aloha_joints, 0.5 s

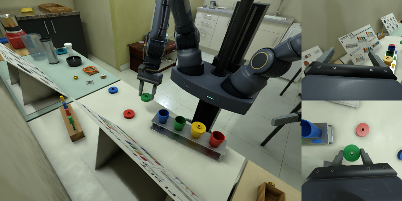R joints -18 30 -16 127 -44 11 26, 417 -167 887, 29 9 -95, 31 -95 1, 54. L joints 51 16 -2 119 83 76 8, 435 340 1078, 82 -57 -7, -56 -75 -35, 110. Torso joints 532. Base. Camera 830 218 1329, -58 -50 -64, -68 73 5
[0.882, 0.280, -0.031, 2.086, 1.455, 1.322, 0.145, 1.00, -0.309, 0.522, -0.284, 2.217, -0.774, 0.188, 0.457, 0.49, 0.532, 0.000, 0.000, 0.000]

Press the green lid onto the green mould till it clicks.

[0.882, 0.282, -0.031, 2.086, 1.455, 1.322, 0.143, 1.00, -0.209, 0.526, 0.112, 2.095, -0.696, 0.420, 0.201, 0.40, 0.533, 0.000, 0.000, 0.000]
